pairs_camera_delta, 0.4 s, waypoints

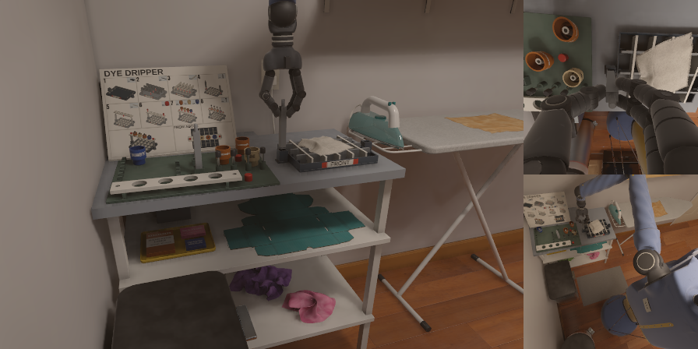R 61 -192 1050, 2 92 39, 97 -12 23, 10, tips 0 -17 176, 15 16 178, -15 16 178. Base. Camera 402, 0 -92 -39

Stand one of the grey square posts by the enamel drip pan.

position x=+2 y=+8 z=+3 rotation rx=+0.2 ry=+1.5 rz=+0.9 grip=-10 thumb thumb_x=+0 thumb_y=+8 thumb_z=-3 index index_x=+0 index_y=-7 index_z=-2 middle middle_x=+0 middle_y=-5 middle_z=-2 | base forward=+0 left=+0 turn_left=+0.0
